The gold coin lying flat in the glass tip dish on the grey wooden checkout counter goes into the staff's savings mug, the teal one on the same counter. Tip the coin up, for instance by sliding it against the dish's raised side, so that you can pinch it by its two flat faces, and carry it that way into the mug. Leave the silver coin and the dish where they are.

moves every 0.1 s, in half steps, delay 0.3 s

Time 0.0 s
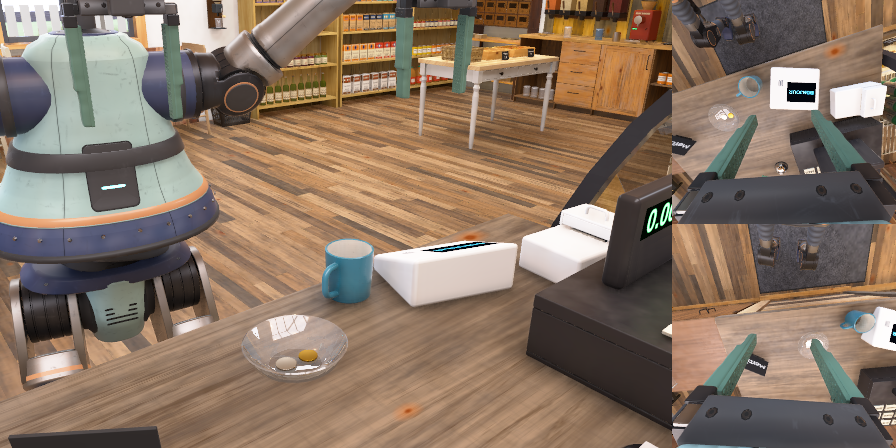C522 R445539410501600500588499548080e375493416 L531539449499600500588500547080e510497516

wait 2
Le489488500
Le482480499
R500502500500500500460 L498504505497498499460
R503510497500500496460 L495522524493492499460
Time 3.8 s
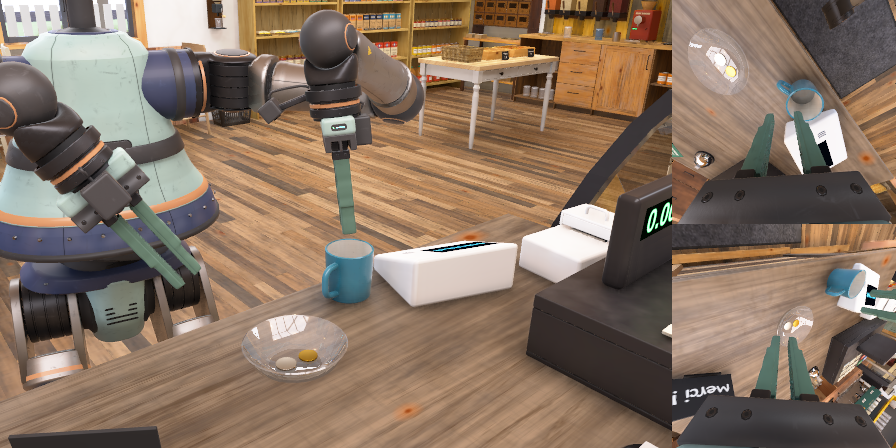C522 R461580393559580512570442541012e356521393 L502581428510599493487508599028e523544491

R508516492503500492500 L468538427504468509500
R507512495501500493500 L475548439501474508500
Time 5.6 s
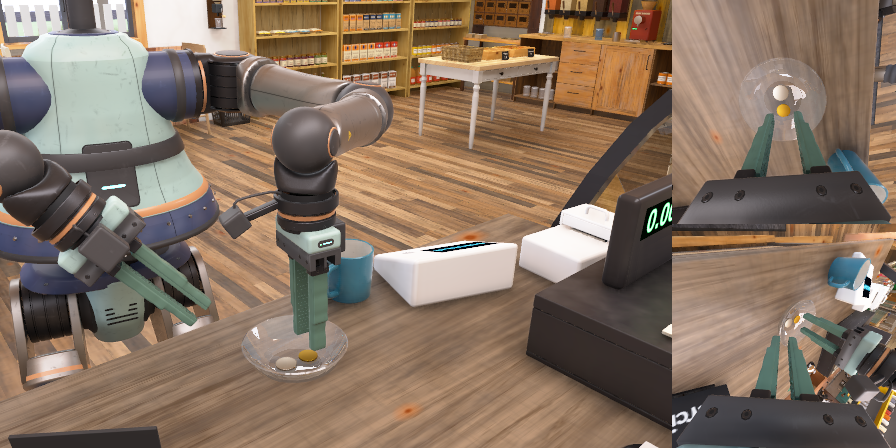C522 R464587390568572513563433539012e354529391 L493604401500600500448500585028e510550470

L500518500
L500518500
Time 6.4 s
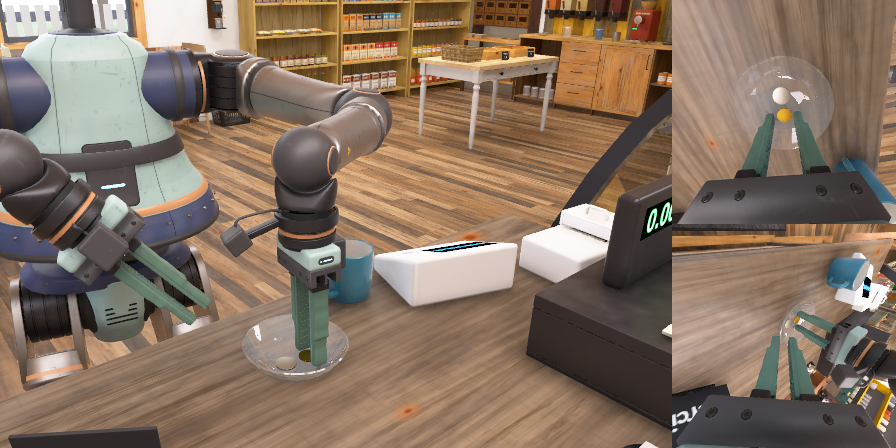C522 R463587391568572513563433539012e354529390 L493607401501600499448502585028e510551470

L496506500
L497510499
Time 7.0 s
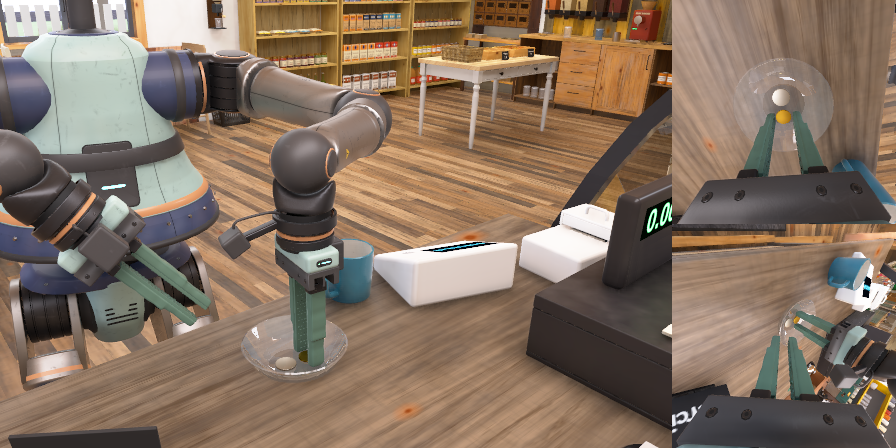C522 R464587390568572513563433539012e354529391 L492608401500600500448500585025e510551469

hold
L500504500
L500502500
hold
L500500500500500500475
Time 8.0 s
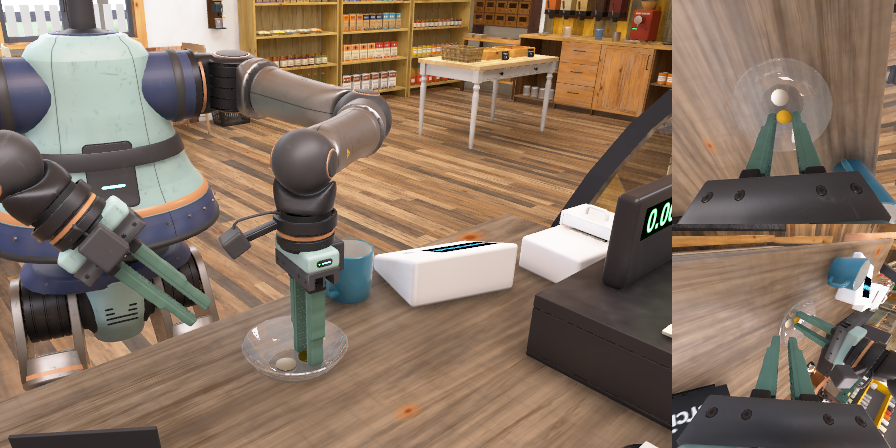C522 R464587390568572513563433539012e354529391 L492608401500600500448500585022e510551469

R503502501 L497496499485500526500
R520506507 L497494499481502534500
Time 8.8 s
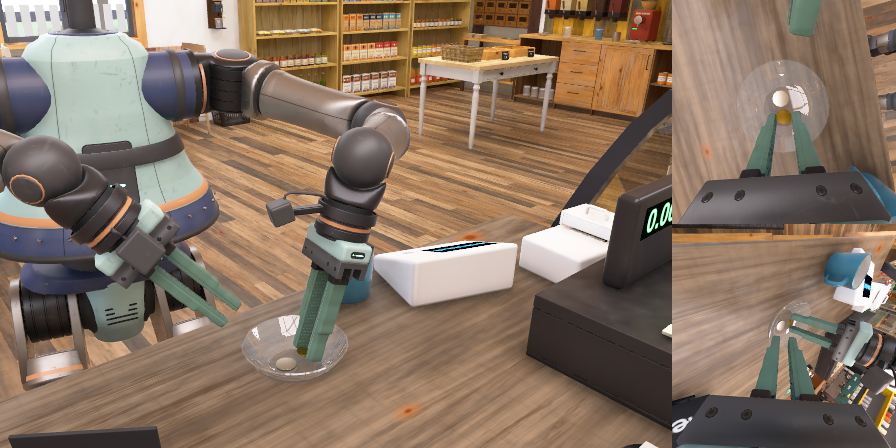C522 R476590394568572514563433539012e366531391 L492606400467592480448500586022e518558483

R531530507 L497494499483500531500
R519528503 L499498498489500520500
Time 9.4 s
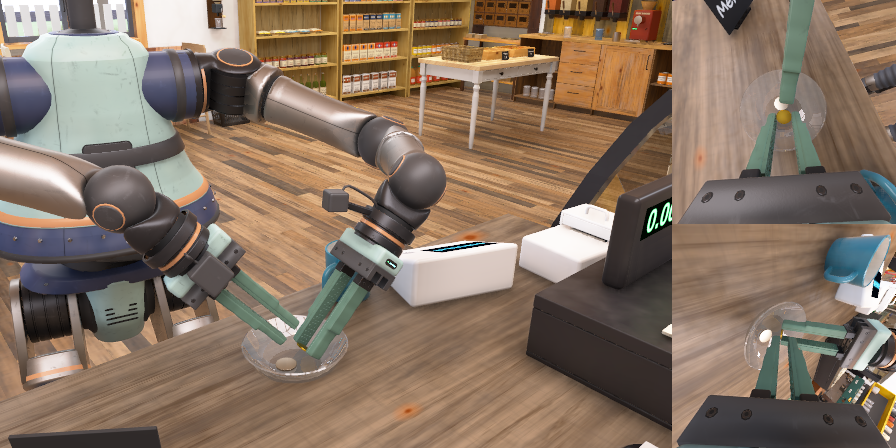C522 R487598397568572514563433539012e378537394 L492605400444576466448500585022e520566491

hold
hold
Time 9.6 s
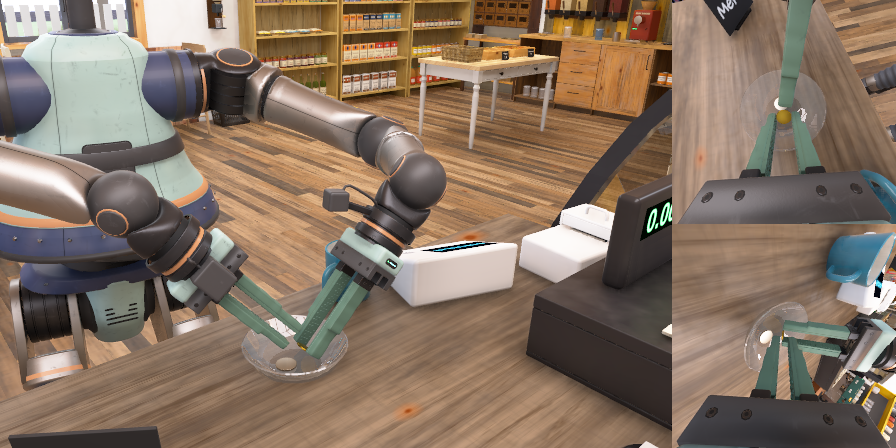C522 R488598397568572513563433539012e378537394 L492605400444575465448501585022e520566491

hold
R507508501
R512518504
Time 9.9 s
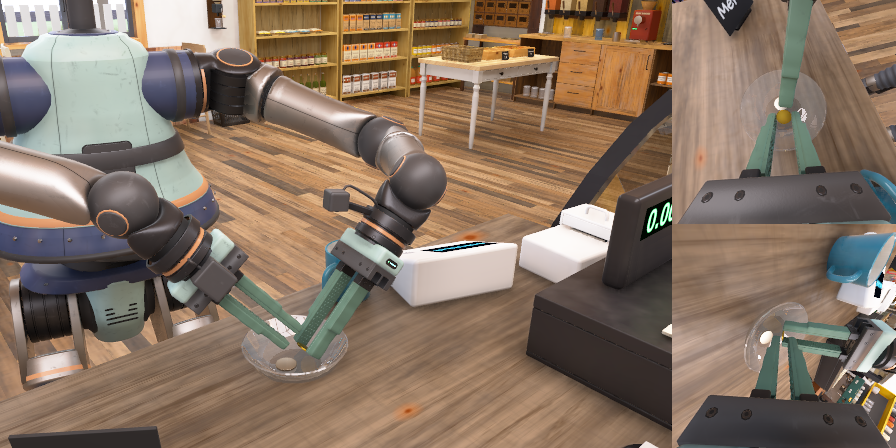C522 R488599397568572513563433539012e378537394 L492605400444575465448501585022e520566491

R515520505
R512514502
hold
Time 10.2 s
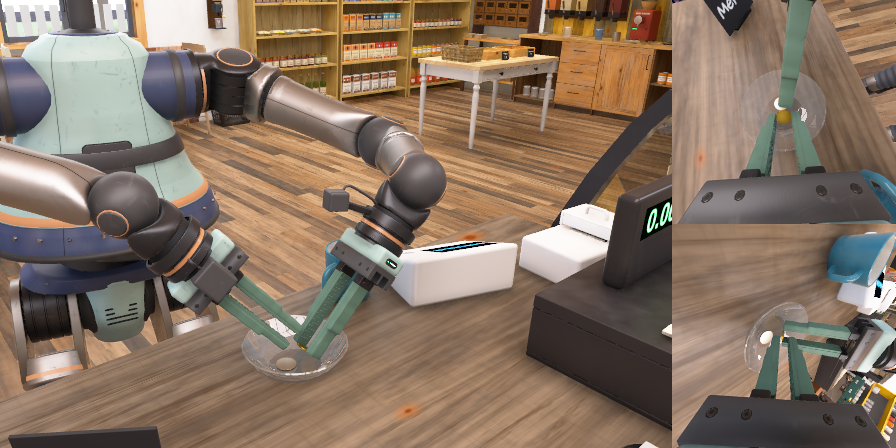C522 R489600397568572513563433539012e380539394 L492605400444576465448501585022e520566491

hold
hold
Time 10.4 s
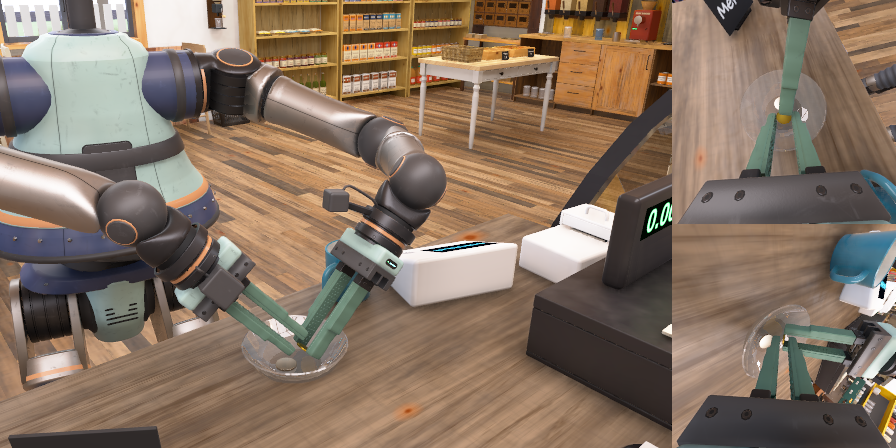C522 R490602398568572513563433539012e381540395 L492605400444576465448501585022e520566491

R499500498500500500488
Re503494501
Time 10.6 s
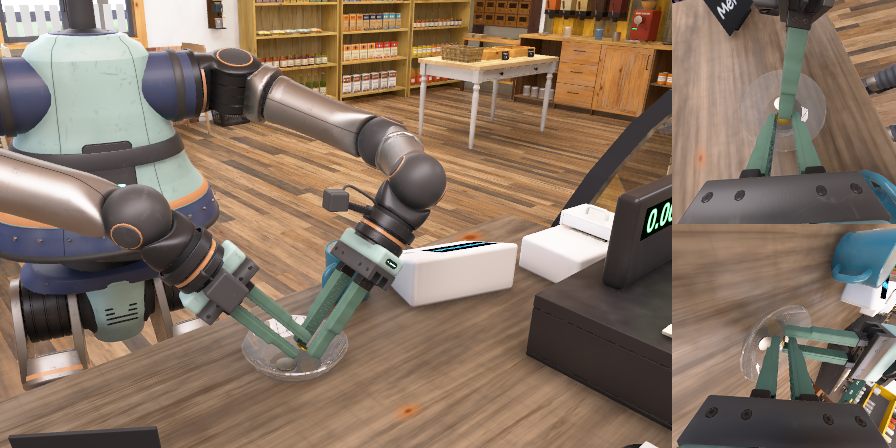C522 R490602398568572514563433539012e381540395 L492605400444576465448501585022e520566491

R500500500
hold
hold
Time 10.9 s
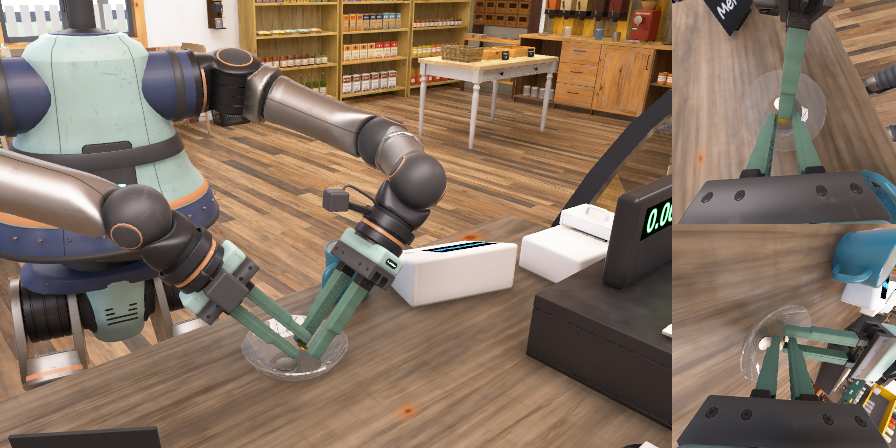C522 R490602398568572514563433539012e381540395 L492605400444575465448501585022e520566491

hold
hold
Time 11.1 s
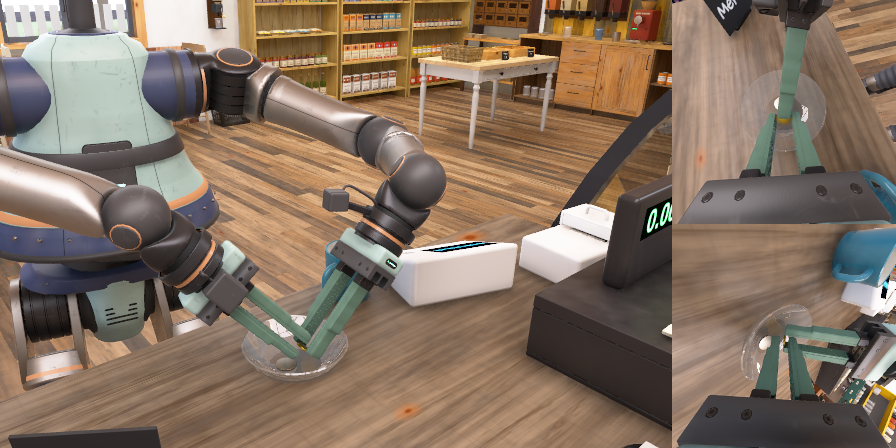C522 R490602398568572513563433539012e382539395 L492605400444575465448501585022e520566491

hold
hold
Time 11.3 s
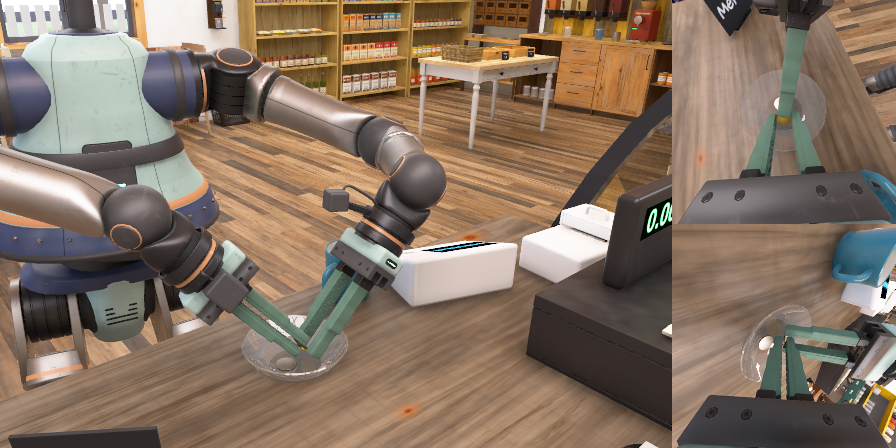C522 R490602398568572513563433539002e382539395 L492605400444575465448501585022e520566491

hold
L500500500500500500510
L500500500500500500507
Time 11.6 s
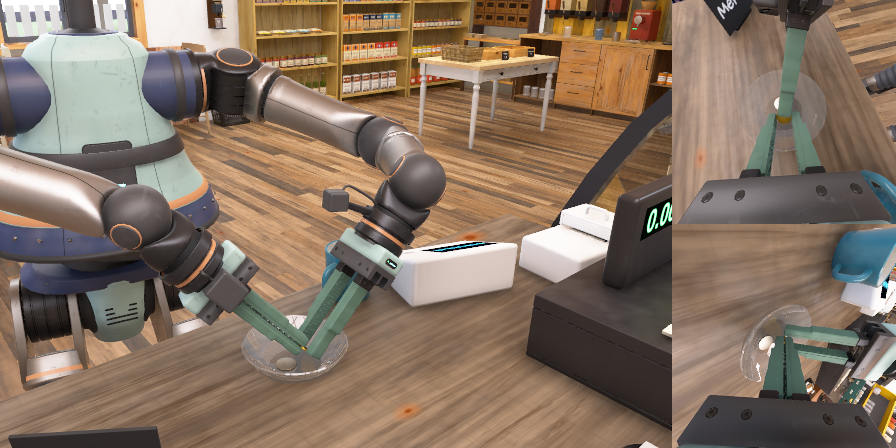C522 R490602398568572513563433539001e382539395 L492605400444575465448501585022e520566491

hold
hold
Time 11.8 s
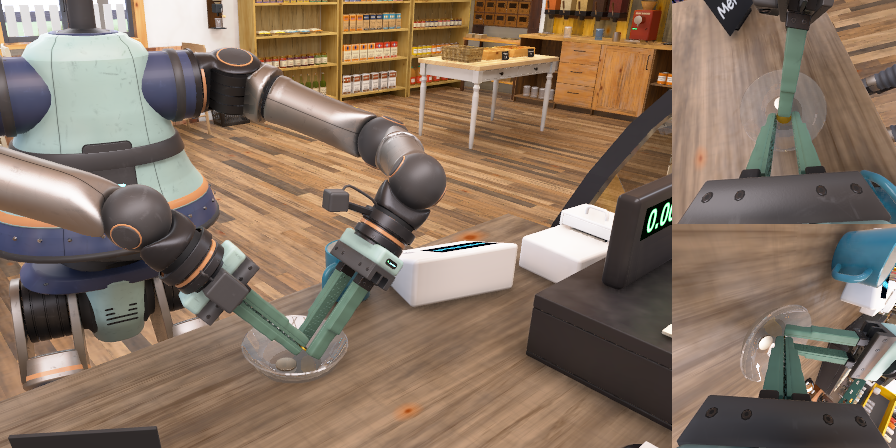C522 R490602398568572513563433539001e382539395 L492605400444575465448501585026e520566491

R495488498503504501500 L503488503
R485468495508512503500 L512470508
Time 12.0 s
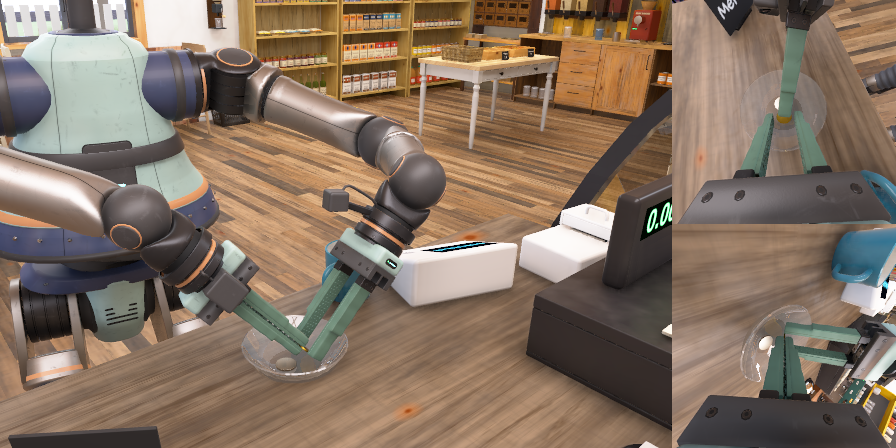C522 R490602398568572513563433539001e382539395 L492605400444575465448501585029e520566491

R478452500511520506500 L523448514e512470508
R479452507516526508500 L530432520
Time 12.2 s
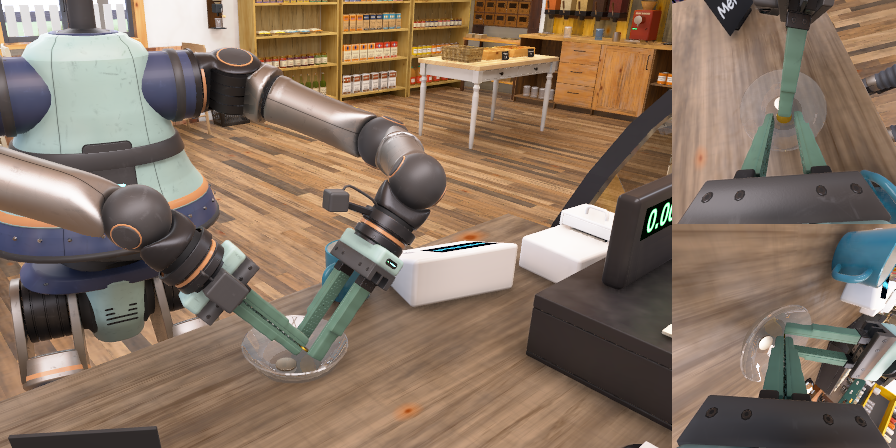C522 R490601398568572513564433538001e381538395 L492604400444575465448501585029e520565492

R488460513519528509500 L533428521
R497472519520530511500 L529432518
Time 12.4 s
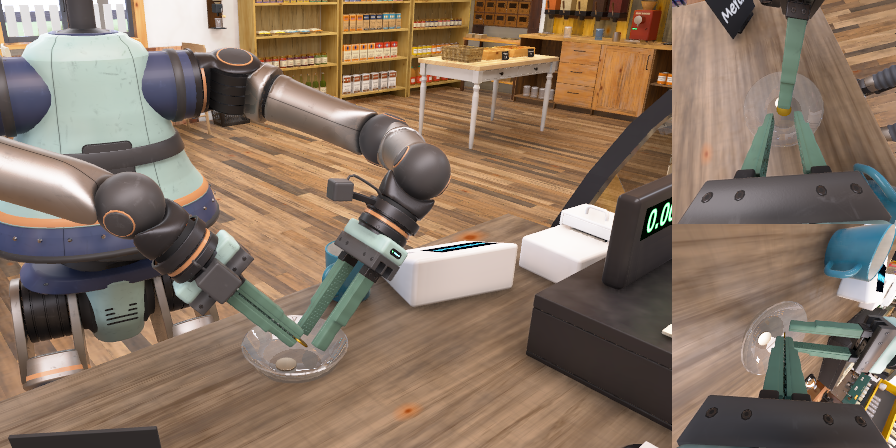C522 R488596398567573511568433530001e379533395 L494599402444575465448501585029e521563493

R504478524519530509500 L526440515
R504480526519530509500 L521450513
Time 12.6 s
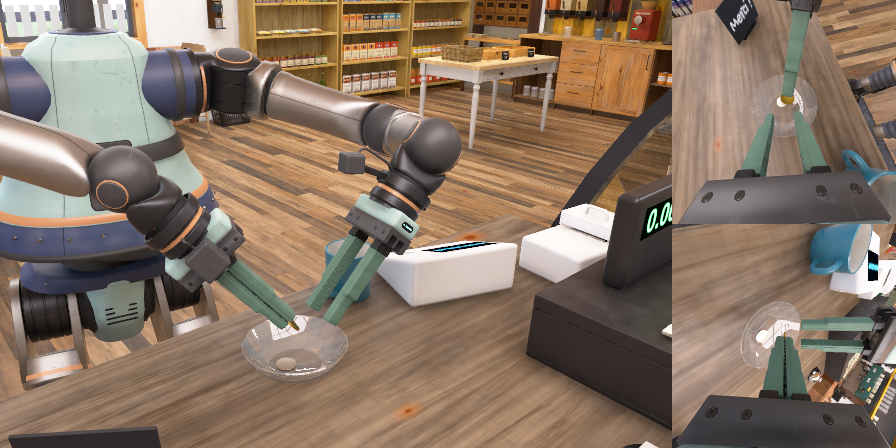C522 R486593398567574510571433521001e379530395 L497593404444575465448501585029e522561493

R504480526519530509500 L517462510
R505480528519530509500 L512472508
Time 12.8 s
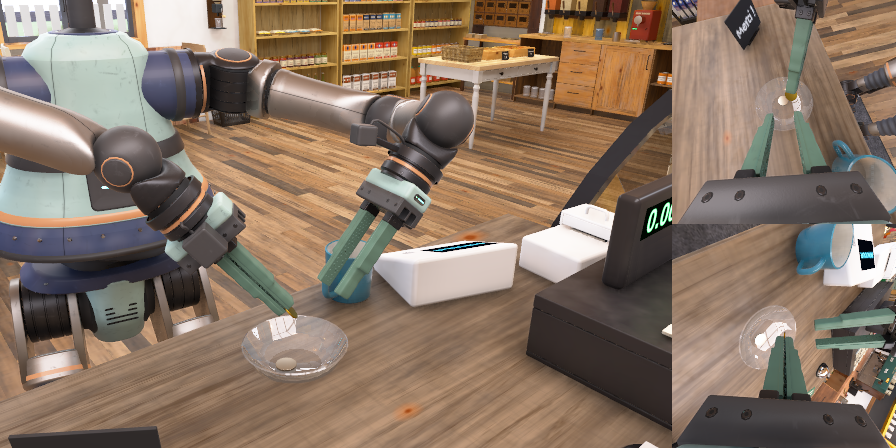C522 R487589401564576508576435505001e380522398 L500584406444575465448501585029e523556495

R504482526519530509500 L508482503
R504480526519530509500
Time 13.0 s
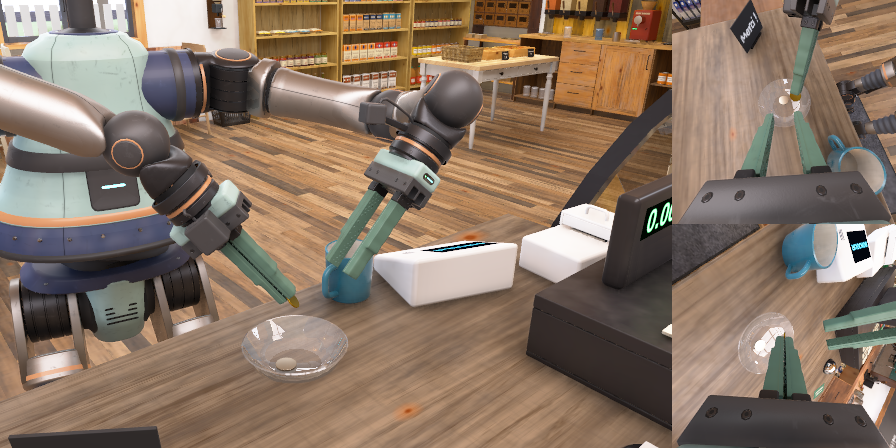C522 R487587404563577507578437495001e381520400 L502580407444575465448501585029e524555495

R505482528519530509500 L500500500
R508484529519530509500e523470534
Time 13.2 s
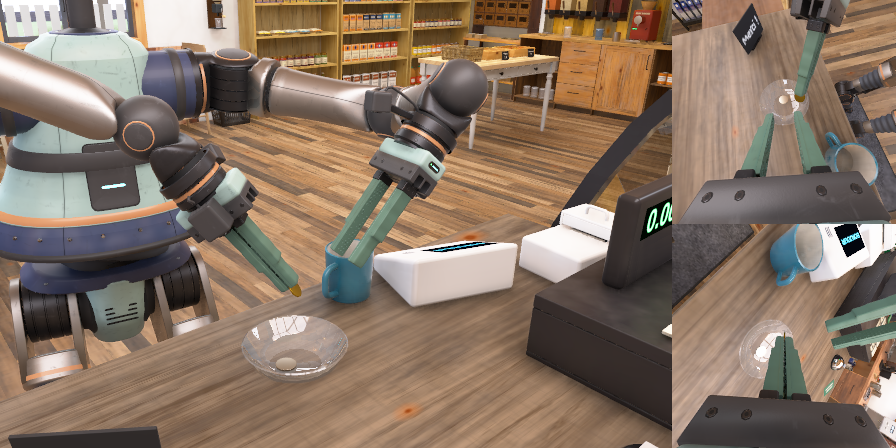C522 R488585407561579505578441482001e383515403 L503578407444575465448501585029e524554495

R509488533519530509500e526474537
R513496536519530509500
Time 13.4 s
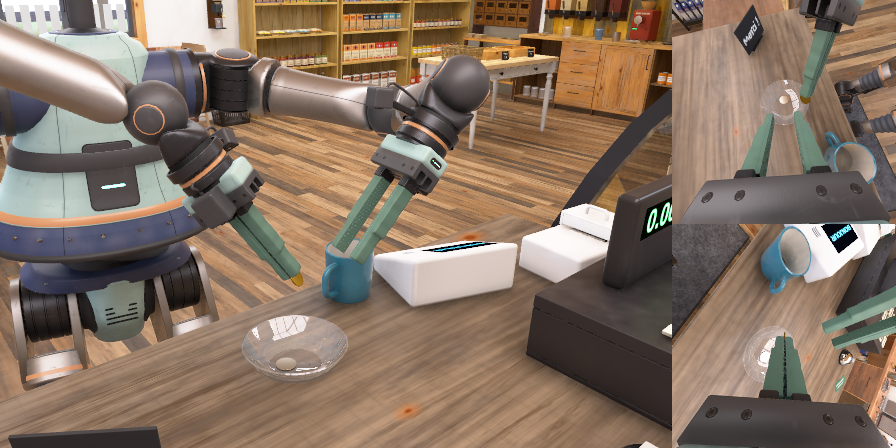C522 R488583410558581504577447465001e386510407 L503577407444575465448501585029e524553495

R516502539519530509500
R518504543519528509500
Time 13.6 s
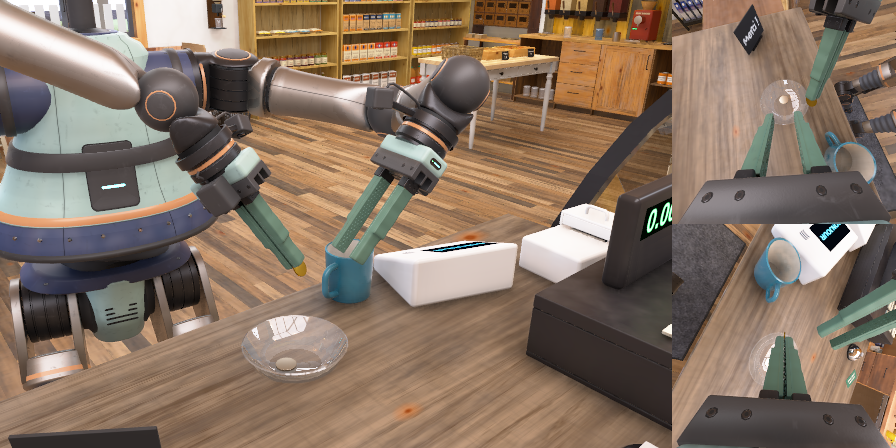C522 R489581414556583504574452453001e389507411 L503577408444575465448501585029e524554495

R518504544519530509500
R518504544519530509500
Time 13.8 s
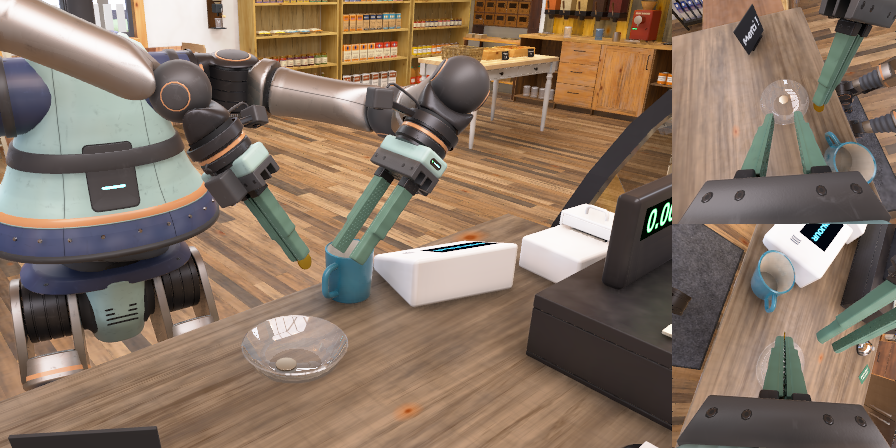C522 R490581417554584504571457444001e391506413 L503577408444575465448501585029e524554495

R518504544519530509500e529504527
R519504546518530508500e528512521
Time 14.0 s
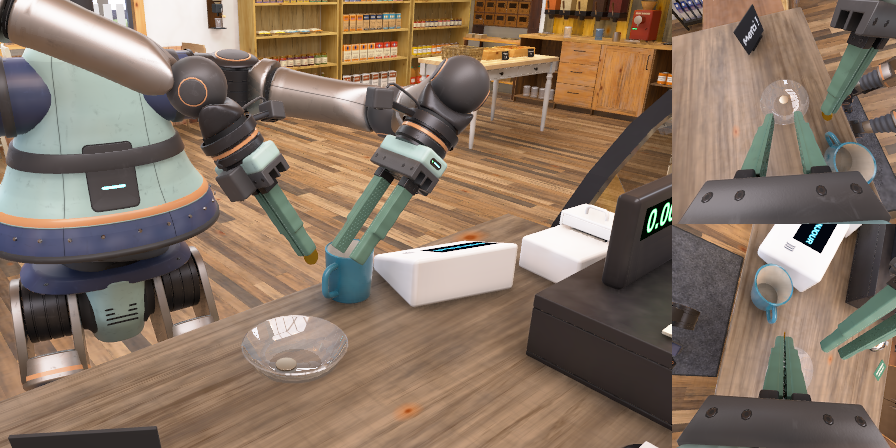C522 R493582423550586504564466431001e396505419 L503577407444575465448501585029e524554495

R518504543516528508500e526516515
R516504539516526508500e524518512
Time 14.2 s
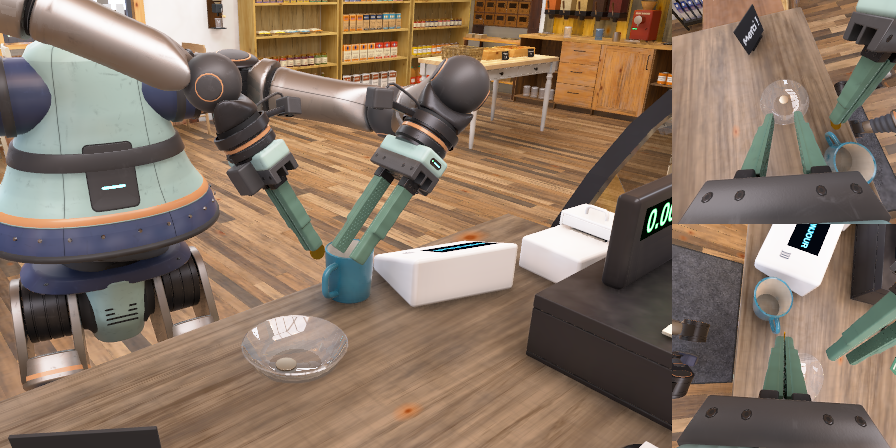C522 R495582428548588505557473422001e400506422 L503577407444575465448501585029e524554495

R514502533516522507500e519516509
R510502524510516504500e514512507
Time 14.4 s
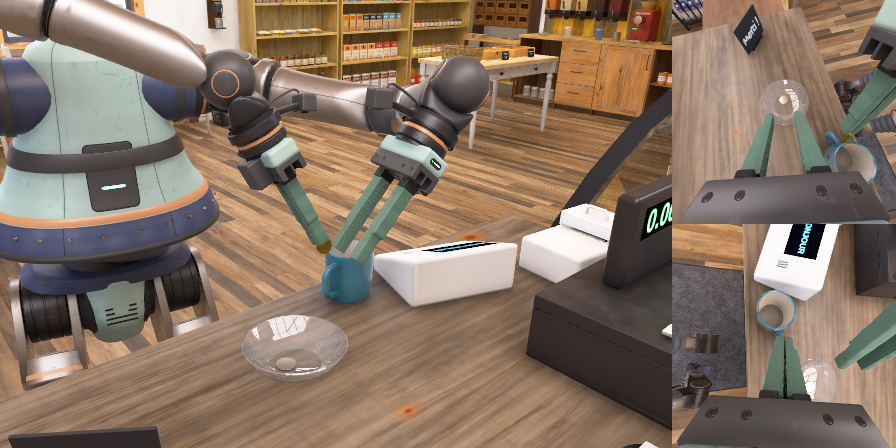C522 R497583433545589506549480415001e402507424 L503577407444575465448501585029e524554495

R506502515505510502500e508508503
hold
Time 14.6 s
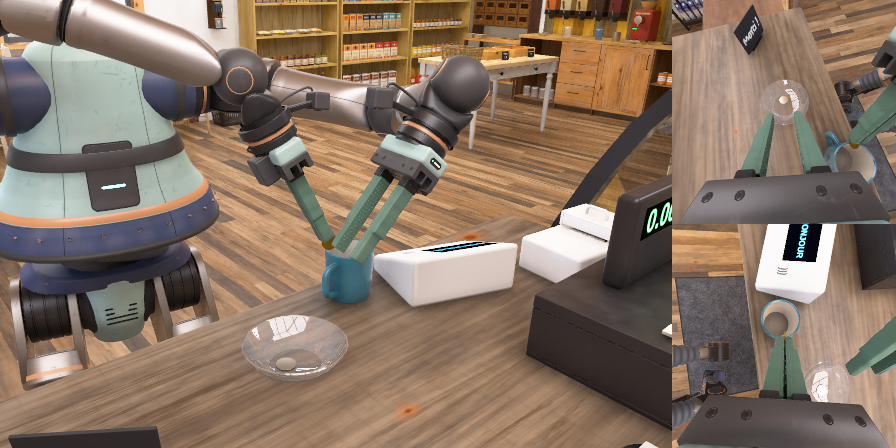C522 R498583437544590507542487410001e404509425 L503577407444575465448501585029e524554495

hold
hold
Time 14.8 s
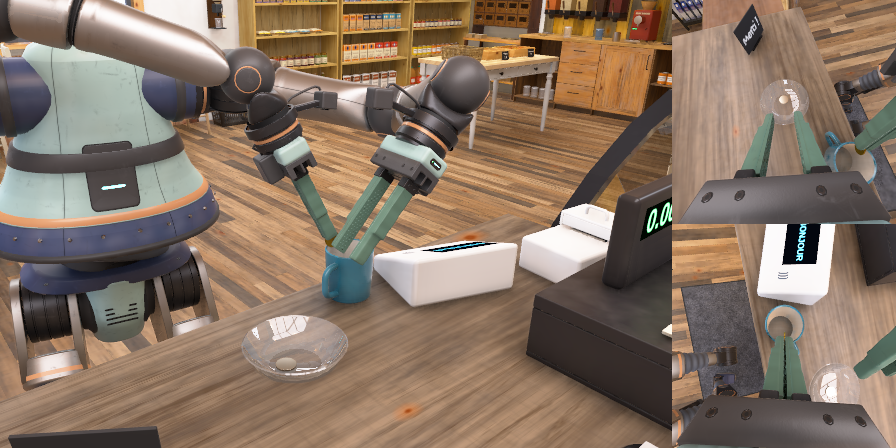C522 R499583438543590507539489408001e405510425 L503577407444575465448501585029e524554495

R513514499501498497500
R524532501500496496500e517542489
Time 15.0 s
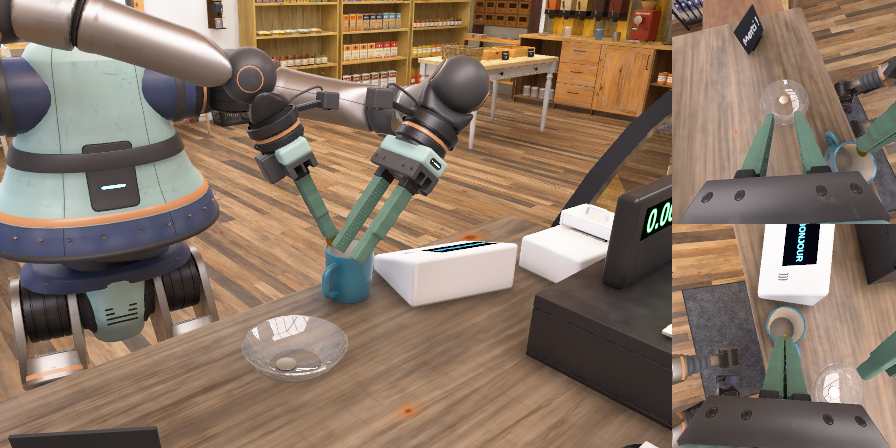C522 R499584439543590507538490408001e406510425 L503577407444575465448501585029e524554495

R527542502501496497500e521554487
R525540503e521552493
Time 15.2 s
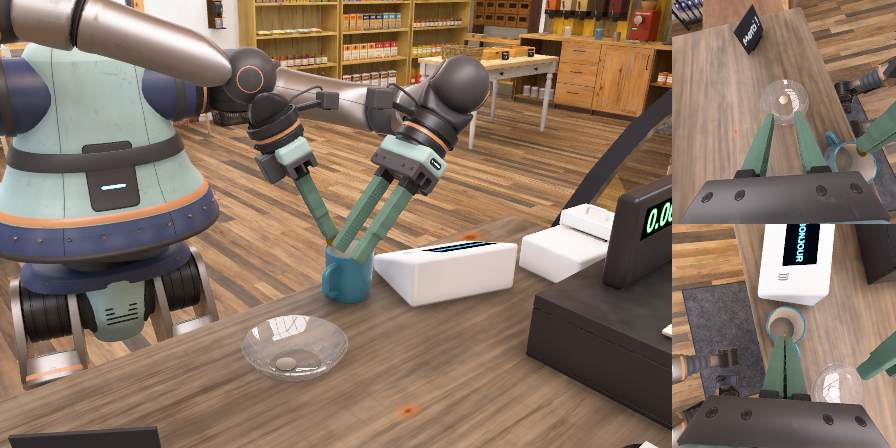C522 R500584438544590508538489408001e406511425 L503577408444575465448501585029e524554495

R521536504e518546497
R518534506e514542498
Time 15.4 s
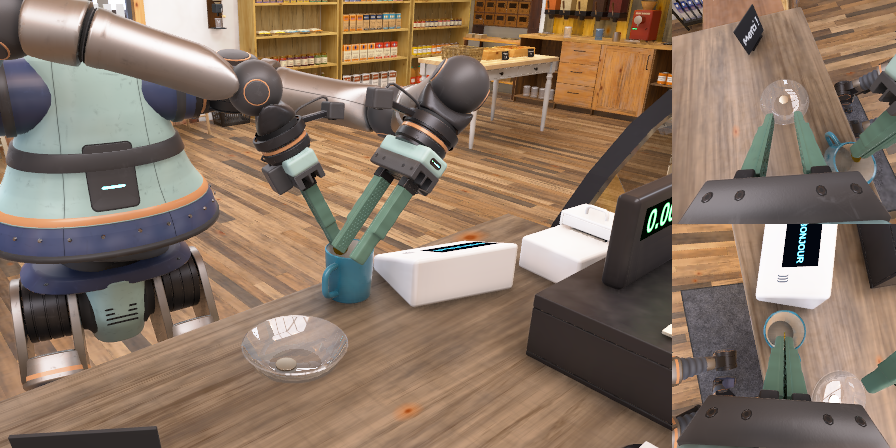C522 R503589438544589509539490409001e408517424 L503578407444575465448501585029e524554495

R515530505e511544495
R514524503e508550492
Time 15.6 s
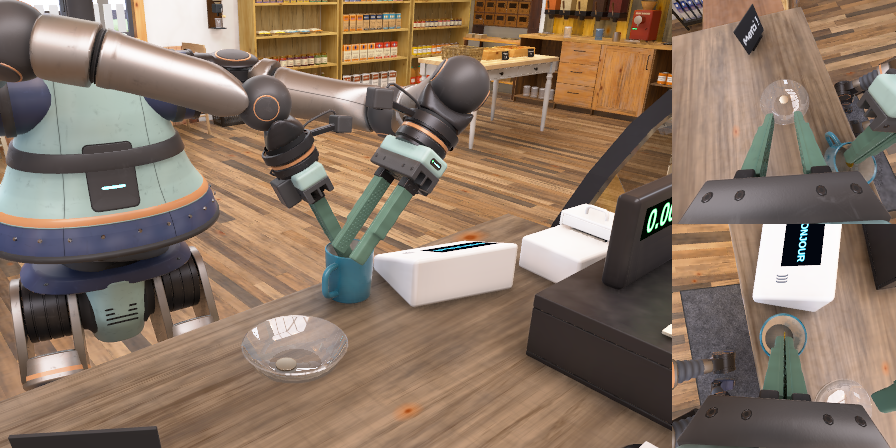C522 R505593439544589509540490409001e411523424 L503577408444575465448501585029e524554495

R512518502499500498500e505544491
R509514501499500498510e503540492
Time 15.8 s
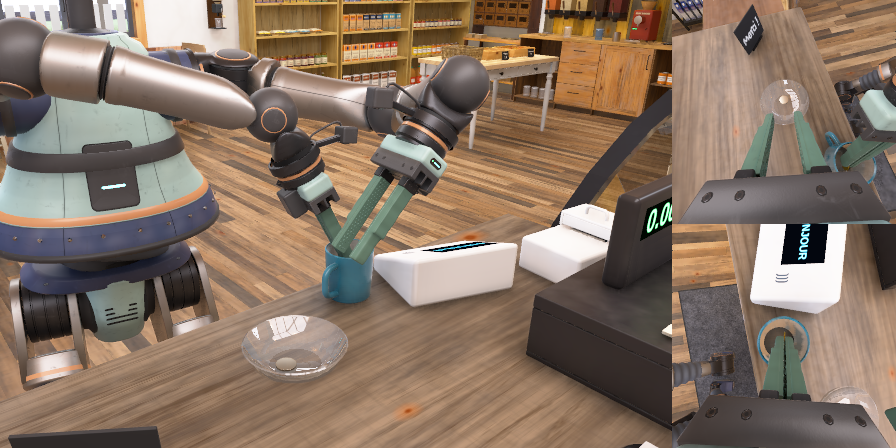C522 R507597439544589509540490409001e412527423 L503577407444575465448501585029e524554495

R504508500500500500508
hold
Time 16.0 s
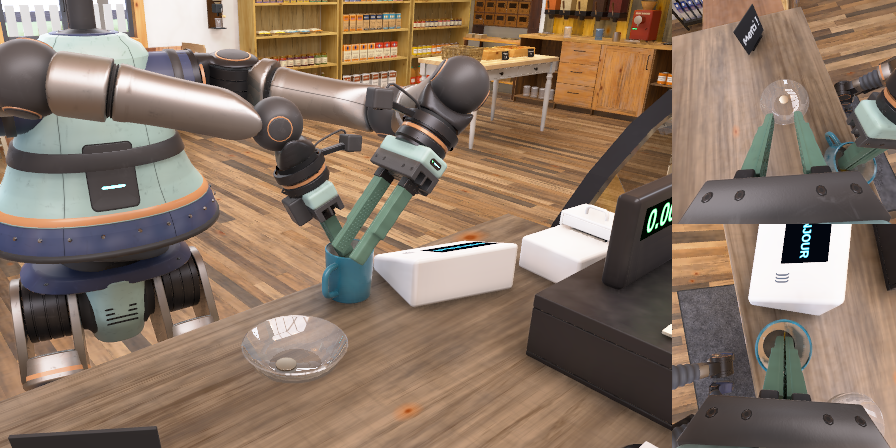C522 R508599440544589509540489409001e413533422 L503578407444575465448501585029e524554495

hold
hold
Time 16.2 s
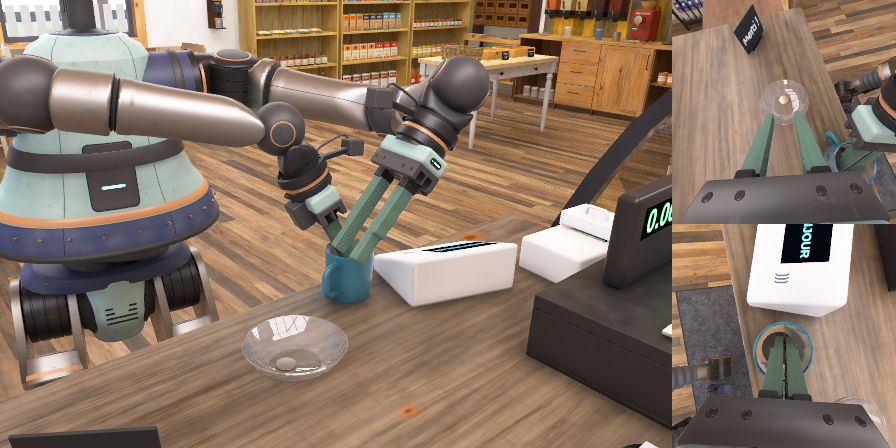C522 R509600439544589509539489409007e413535422 L503577407444575465448501585029e524554495

hold
hold
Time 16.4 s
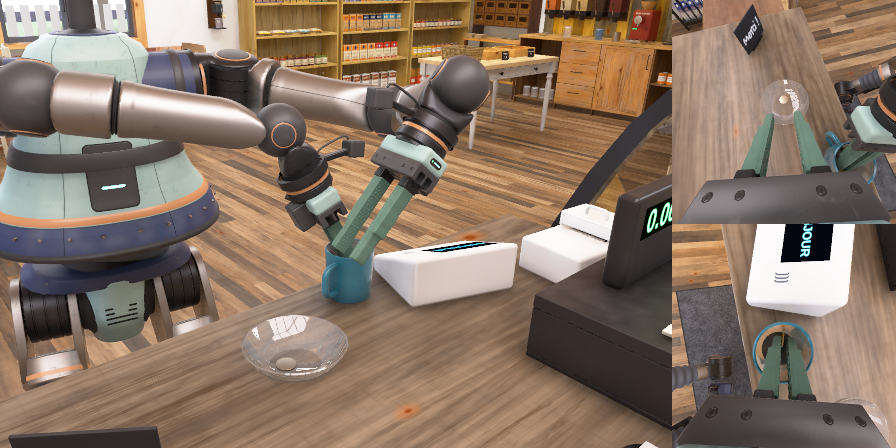C522 R509600440544589509540489409008e413536422 L503577407444575465448501585029e524554495

R488476496
R476452495
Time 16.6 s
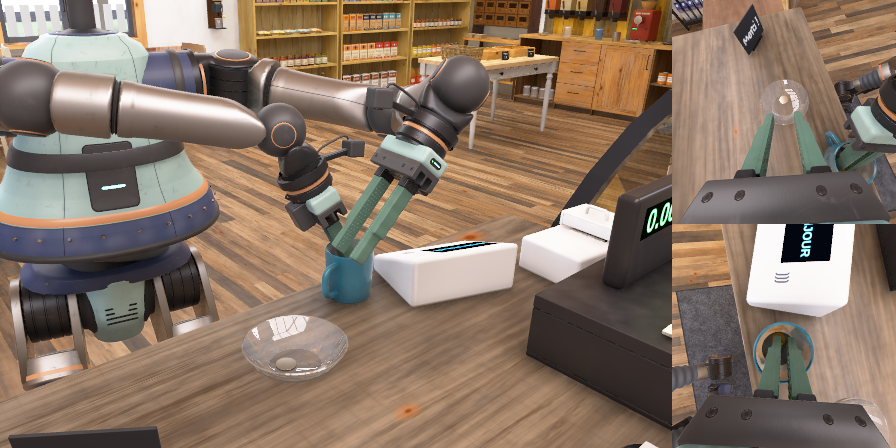C522 R509600440544589509540489409008e413536422 L503577407444575465448501585029e524554495

R464428491 L500500500502500499500
R456418492 L500500500
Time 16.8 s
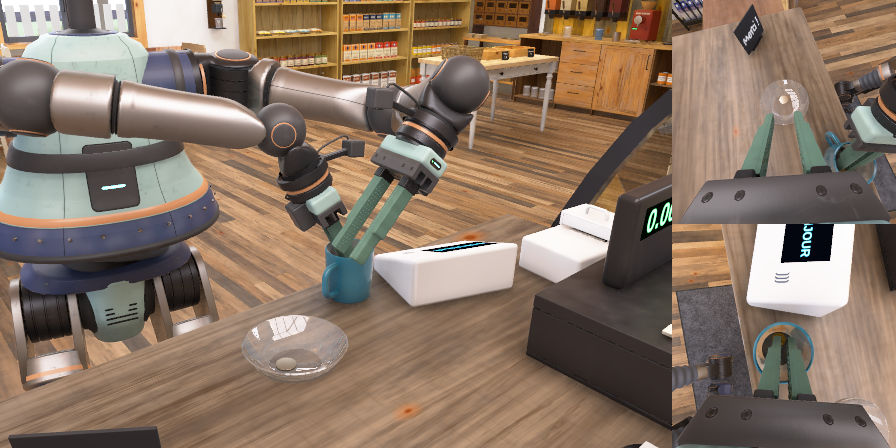C522 R508598439544589509540489409008e412534421 L503577407444575465448501585029e524554495

R450414488
R451422486500500500532
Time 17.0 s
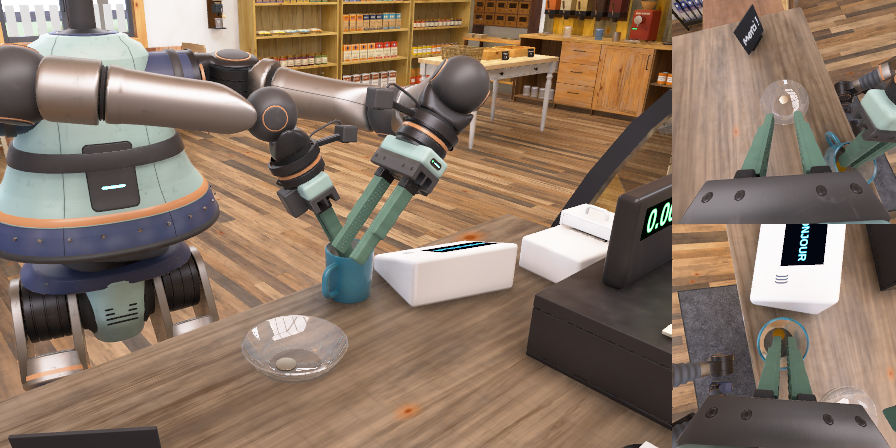C522 R504591439545589509539489409008e409529418 L503577407444576466448500585029e524554495

R462440486
R472462490
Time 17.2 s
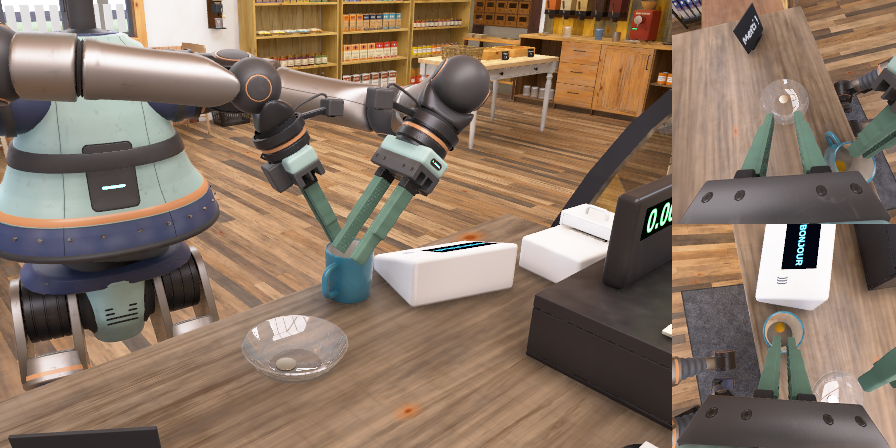C522 R499581437545589509539489409008e403522414 L503577407444576466448500585029e524553494

R486482497
hold
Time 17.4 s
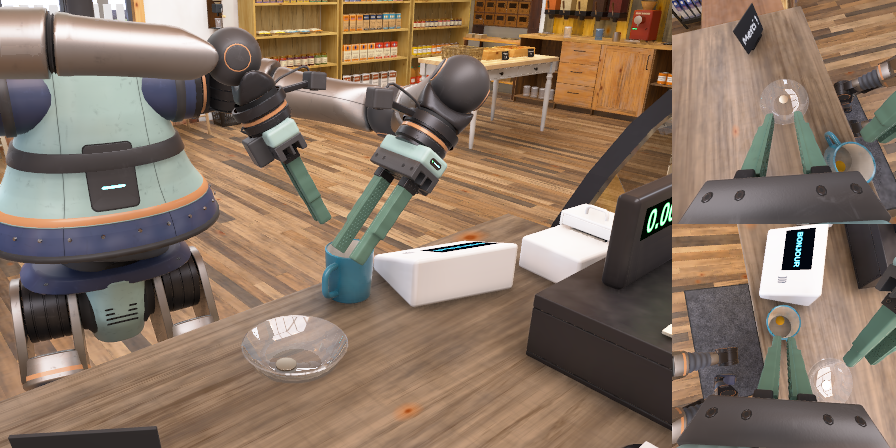C522 R494574436545589508539489409017e399518412 L503577407444576466448500585029e524553494

R500500500
hold
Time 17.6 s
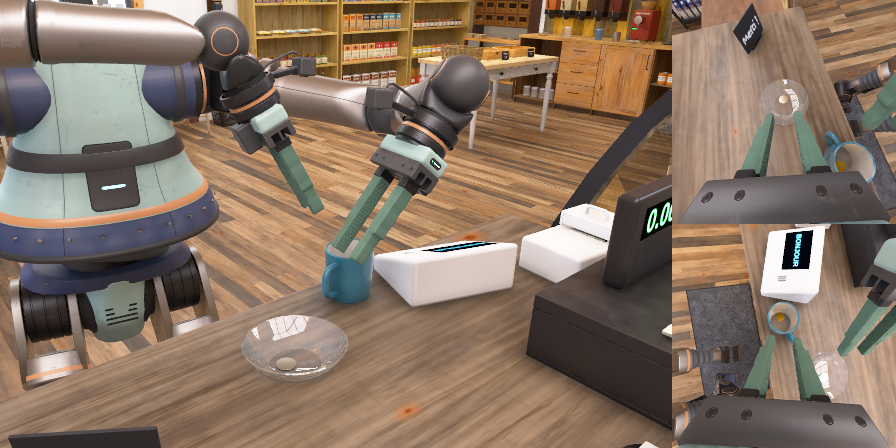C522 R492572435545589509539489409035e397517411 L503577407444576466448500585029e524553494

hold
hold
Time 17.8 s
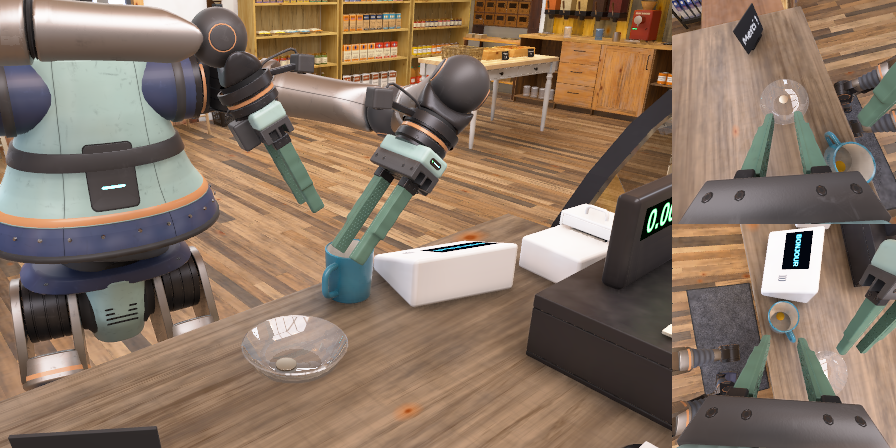C522 R492572435545589509539489409040e397517411 L503577407444576466448500585029e524553494

hold
hold
